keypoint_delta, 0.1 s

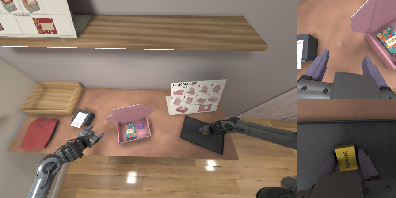R 449 858 190, 3 99 13, 97 0 -23, 51. L -336 702 159, 9 77 63, 86 26 -44, 76. Base. Camera 877, 0 87 49, 100 0 0

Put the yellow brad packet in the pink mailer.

R500500500504500499495500501 B500500500
